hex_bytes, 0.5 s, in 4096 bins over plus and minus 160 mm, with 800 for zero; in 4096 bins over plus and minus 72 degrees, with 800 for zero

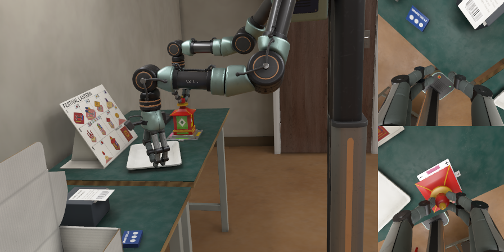R -64 404 1983, 2 100 4, 59 -4 81, 17, tips 0 -17 145, 12 17 146, -12 18 146. L -126 411 1181, 0 100 0, -51 0 86, 26, tips 0 22 146, 12 -20 146, -12 -20 146. Base. Camera 583, -2 26 97, 100 7 0

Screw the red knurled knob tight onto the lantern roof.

8118108047F57BAE48D998006EB86B8008D98518008F185A800800800800800800CAE800800800800800800800800800800800800
